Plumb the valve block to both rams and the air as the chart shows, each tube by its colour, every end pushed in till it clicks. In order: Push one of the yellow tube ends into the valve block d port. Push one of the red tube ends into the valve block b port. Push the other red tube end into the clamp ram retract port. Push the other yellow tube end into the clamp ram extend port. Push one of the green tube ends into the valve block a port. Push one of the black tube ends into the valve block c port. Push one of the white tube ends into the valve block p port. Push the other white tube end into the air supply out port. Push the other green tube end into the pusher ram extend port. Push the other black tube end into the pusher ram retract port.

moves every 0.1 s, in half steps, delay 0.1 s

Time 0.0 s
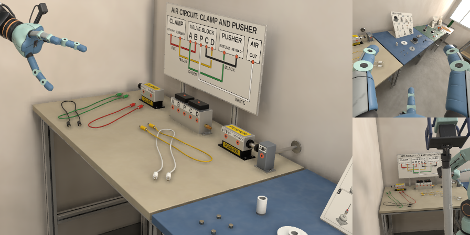C520 R427574559585534461453517413142t500418647i571541647m429541647e351502516

hold
B503501498
B511505494
B522510488
B533515482
B543519476
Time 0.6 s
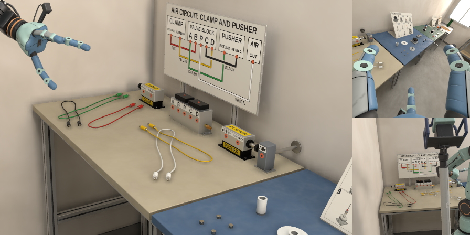C520 R430574563585534459451517414142t500418647i571541647m429541647e353502520

B550523472
B555525470
B558526468
B560526467
B559525467
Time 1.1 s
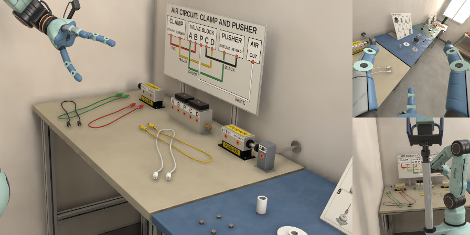C520 R444574585579534450442517420142t500418647i571541647m429541647e362502549

B555524469
B550522472
B543519477
B534515481
B524511486
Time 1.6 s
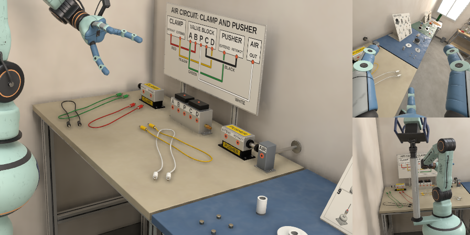C520 R460574604574534442434517427142t500418647i571541647m429541647e375502577

B513506492
hold
hold
hold
hold
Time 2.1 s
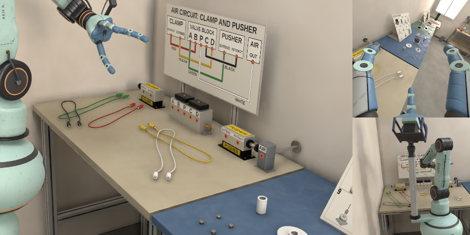C520 R463574606572534440433517428142t500418647i571541647m429541647e379502584

hold
hold
hold
hold
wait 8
R500500500533516471500t500504500i496498500m504498500
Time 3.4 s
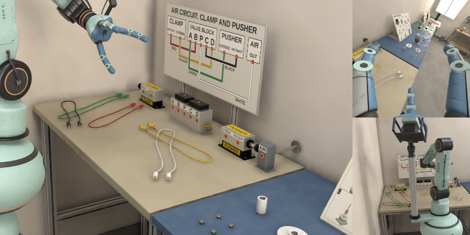C520 R463574606572534440433517428142t500418647i571541647m429541647e379502584

R500500500566532443500t500512500i490494500m510494500
R500500500577536434500i490494500m510494500
R500500500580538432500t500510499i491495499m509495499
R500500500580538432500t500507500i491495500m509495500
R500500500580538432500t500505500i490495500m510495500
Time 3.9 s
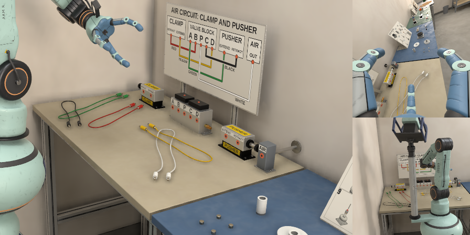C520 R463574606572534440445581479119t500432647i559534647m442534647e379502584

R500500500582538432500t500505500i490494500m510494500
R500500500582536432500t500506500i490494500m510494500
R500500500580538432500t500508500i490494500m510494500
R502502504577538438500t500508500i490494500m510494500
R503506524555528470500t500508500i490494496m510494496
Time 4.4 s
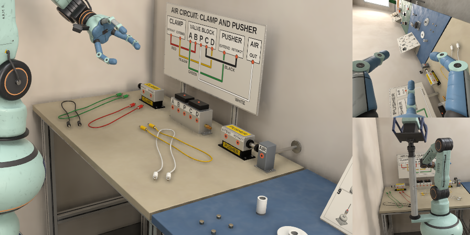C520 R463574606572534440508582556090t500442647i544525647m456525647e379502584

R508512543536520502500t500508500i490494492m510494492
R509514547526516517500t500509500i489494487m511494487
R508512541528518519500t500510498i490494489m510494489
R507508533528518519500t500512492i490495493m510495493
R507508531530518519500t500512489i491495498m509495498
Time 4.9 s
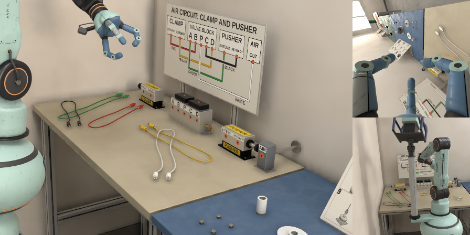C520 R464578616558556441520560577055t500456646i527516634m473516634e382502589

R505506529530518517500t500512488i495497499m505497499
R505506527530518517500t500511493i496497500m504497500
R505506525530516517500t500508497
R506506523530516517500t500506499i498499500
R506506523533518516500t500505500
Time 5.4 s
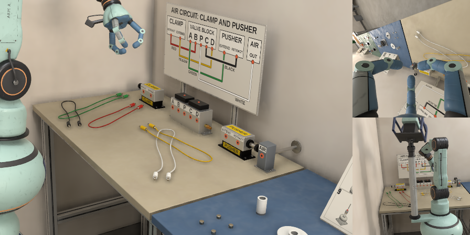C520 R465580624537579451526541587032t500473633i520511633m480511633e385502594

R506508523533518516500t500499501m501500500
R504508523533516516500t500503500
R504506521533516514500
R504506521533516514500
R506506523533516514500
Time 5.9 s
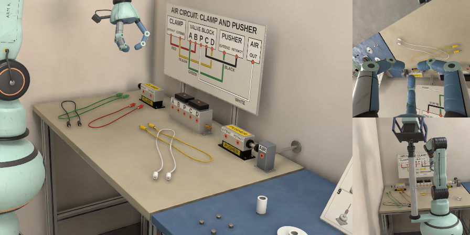C520 R466583631518595473536519591028t500477633i519511633m481511633e386503596

R506508523533516514500
R506508521533516512500
R504508521533516512500
R504508523535516512500
R504510523535516512500
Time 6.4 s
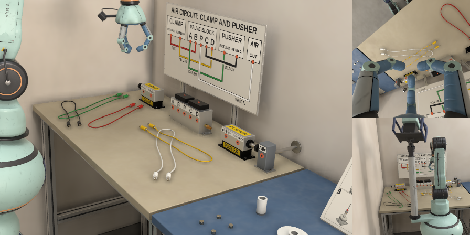C520 R466585638504600501549497587028t500478633i519511633m481511633e388503597

R504510523533518512500
R503510524533518510500
R503510524533518510500
R503510524533518510500
R505512527533518510500
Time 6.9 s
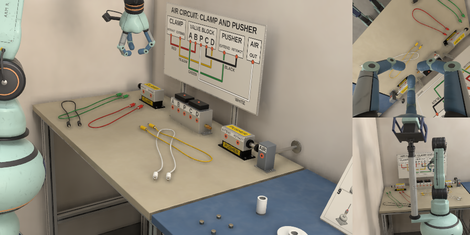C520 R467587645497595532565478573028t500478633i519511633m481511633e389503597

R505514529533518510500
R505514531533520512500
R504514537533520512500
R506516541533518510500
R505520549529516511500
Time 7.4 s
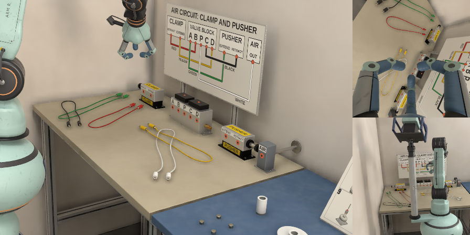C520 R468591655496581559579466551028t500478633i519511633m481511633e393504598

R507520551525512511500
R504514535515506508500
R501506512506502503500
R498500502
hold
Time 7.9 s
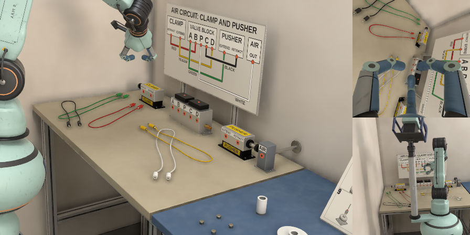C520 R469594663496571570585465540028t500478633i519511633m481511633e399505600

hold
hold
R518512500498490500500
R534528500496482500500
R542556506494476499500
R541578512492472497500
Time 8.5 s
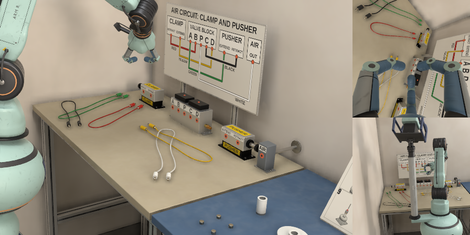C520 R473597663492572569582466546028t500478633i519511633m481511633e405507601

R537588516492470497500
R534588518492472497500
R532590519494474497500
R528590519494476497500
R526592519494476497500
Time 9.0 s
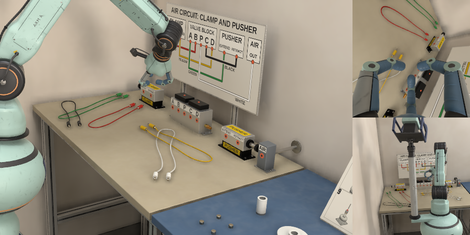C520 R482620668475576560566468568028t500478633i519511633m481511633e429520609

R524592521494476495500
R522592524494478495500
R518590524494482495500
R507584525496486498500
R500572522498490498500
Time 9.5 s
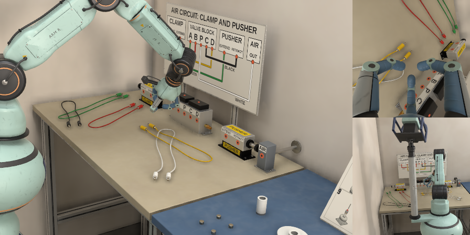C520 R487645673465580549548470582028t500478633i519511633m481511633e446539618

R499546514
hold
hold
hold
R493512513500498500500
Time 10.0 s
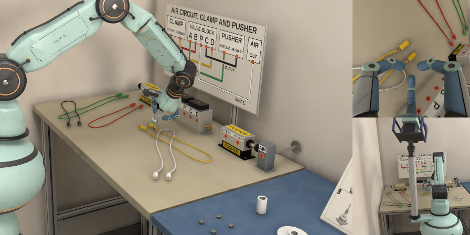C520 R487655676464581547544471585028t500478633i519511633m481511633e450546622

R487526527500496500500
R484530533500496500500
R487528531500496498500
R488528521
R493528511
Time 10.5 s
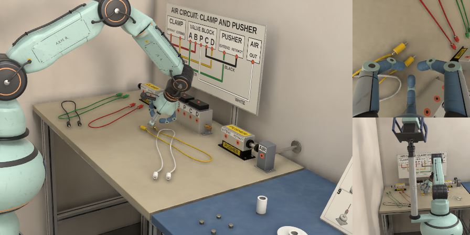C520 R484661682463581546542471586028t500478633i519511633m481511633e451549626

R496522504
R498516502
R498508500
R496504498
hold
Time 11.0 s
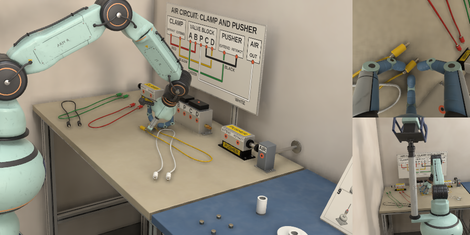C520 R483666684463581545541470586027t500478632i519511633m481511633e451552628

hold
Rt500498501
hold
Rt500503501i496497500m504497500
R498500500500502500500t500504501
R498500500500504500500i496498500m504497500
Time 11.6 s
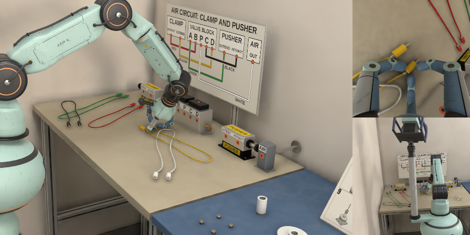C520 R483666683463581545541471586023t500481632i518510633m483510633e451552628

R500502500t500504500i496498500m505498500
R500504500t500504500i496498500m505498500
R500506500t500504500i496498500m505498500
R500508500t500499500i496497500m500499500
R502510502t500500499i499499499m501498499
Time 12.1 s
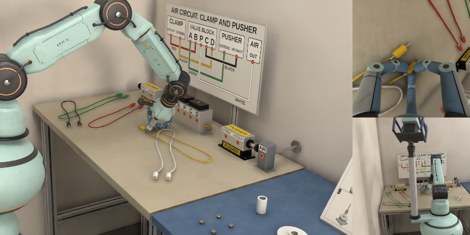C520 R482666683464581546543471586013t500486633i513507633m488508633e451552628

R502512502t500503498i496498498m504496497
R500512500t500504498i495497497m505496496
R500512500
R502514502502500500500
R502512502m505495496
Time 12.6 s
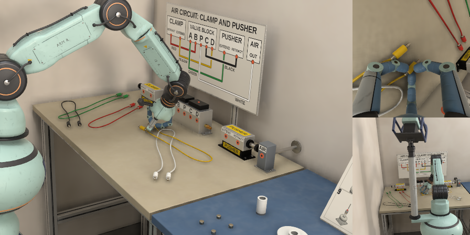C520 R482667683464581546543471586012t500486632i512507631m488508633e451552628

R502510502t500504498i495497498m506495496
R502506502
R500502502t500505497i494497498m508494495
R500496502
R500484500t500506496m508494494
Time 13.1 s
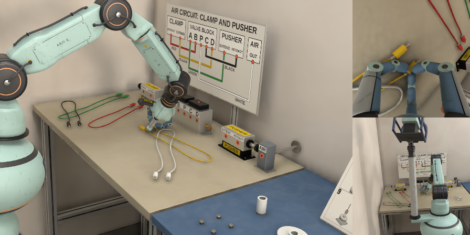C520 R482666683464581546543471585010t500485633i509505630m489508633e451552628

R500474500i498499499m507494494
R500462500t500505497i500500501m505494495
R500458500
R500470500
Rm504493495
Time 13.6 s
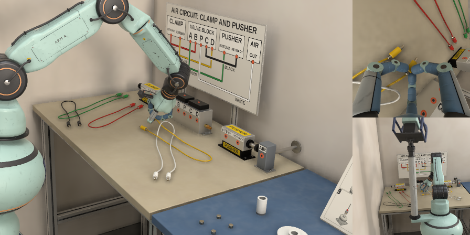C520 R482658683464581546543470585009t500486633i508505630m490508633e449547626

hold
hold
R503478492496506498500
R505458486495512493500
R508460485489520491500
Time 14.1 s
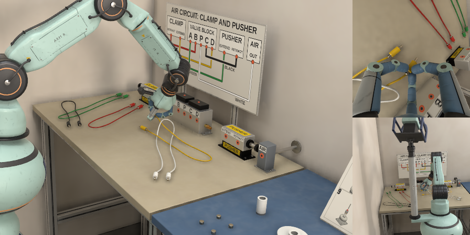C520 R483654682466582546545471584009t500486633i508505630m489508633e447545625

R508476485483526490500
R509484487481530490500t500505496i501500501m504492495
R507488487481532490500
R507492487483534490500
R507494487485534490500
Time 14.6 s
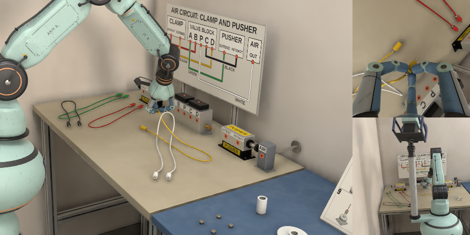C520 R486649678486591539564478574009t500485632i509505631m489508633e439533623

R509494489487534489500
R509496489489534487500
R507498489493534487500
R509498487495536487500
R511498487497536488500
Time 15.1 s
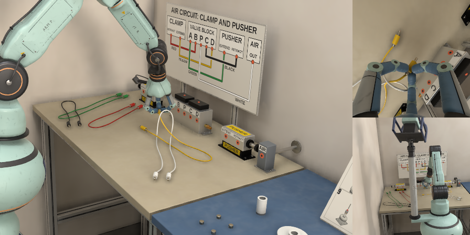C520 R489648675507594532582476552009t500485632i509505631m489508633e432527623

R511498487499536488500t500505498i497499498m506495496
R509500487501536486500
R511502489505534486500
R513502489507534487500
R513504487509534487500
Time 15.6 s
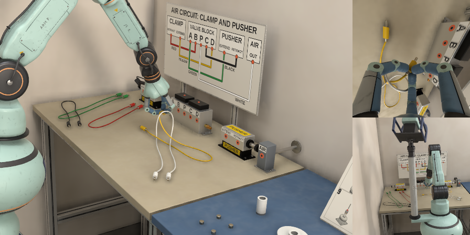C520 R493648671528592528591465522008t500486633i508505630m490509634e428524622

R513504489513534487500t500506497i497498499m507494495
R513504487515534490500
R516506486517532490500i497498498m507493494
R517508488521530490500i497498498
R517508492523528490500t500507496i496498498m508492493
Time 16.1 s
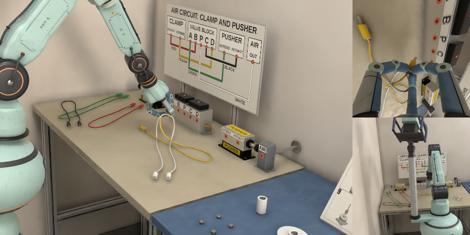C520 R497649668546584528589455489008t500486633i507504630m490509634e427523623

R519508492525528493500t500506496i498499499m506493494
R521510490527528493500i497499499m507493494
R525510493527526493500m506493494
R529512495529526495500m507493494
R532514499529524495500i498499499m506493494
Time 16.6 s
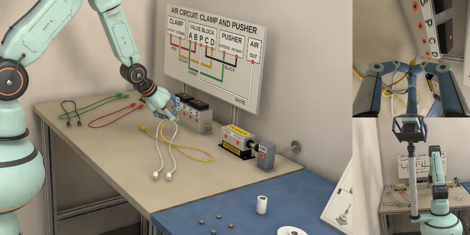C520 R504651667559573534579457456007t500486633i507504630m490509634e431527624

R540520506523516494500i497499499m507493494
R545522511519512494500i498499499
R537518512515512490500t500507496i497498499
R525514511512512483500i496498498m508492493
R511508507507508487500t500508495i495497497m509491492
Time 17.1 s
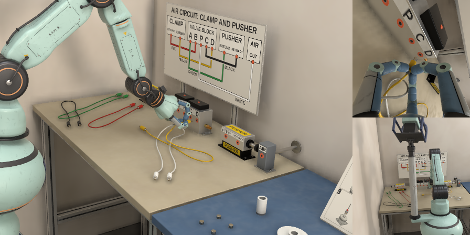C520 R514655669569562538568462437007t500486633i507504630m490509634e439535626

Ri496498498m508492493
Rt500506496i497499499m507493494
R498500500
hold
hold
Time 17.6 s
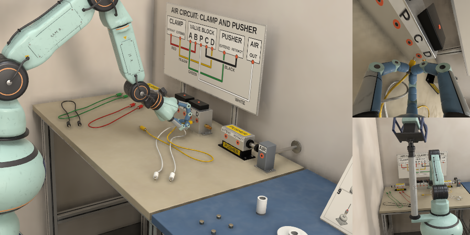C520 R515656670572558537565461435007t500486633i507504630m490509634e441538628

R500496500505506494500
R498494498507512489500
R498496498505510490500
hold
hold
